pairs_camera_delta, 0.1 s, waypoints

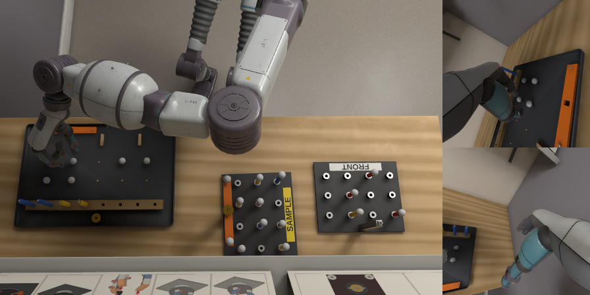R -649 -83 889, -1 27 96, -47 85 -24, 119, tips 21 -14 152, 30 130 154, 6 130 155. L -424 23 1115, 25 58 78, 67 -68 29, 15, tips 21 -33 153, 23 -83 155, 9 -54 93. Camera 1154, 0 -27 -96

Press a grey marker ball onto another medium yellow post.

R: position x=+0 y=+0 z=+1 rotation rx=+0.4 ry=+0.0 rz=-0.4 | L: position x=+0 y=+1 z=+2 rotation rx=-0.1 ry=-0.2 rz=+0.2 grip=-1 thumb thumb_x=+0 thumb_y=+0 thumb_z=+0 index index_x=+0 index_y=-1 index_z=+0 middle middle_x=+0 middle_y=+0 middle_z=+0
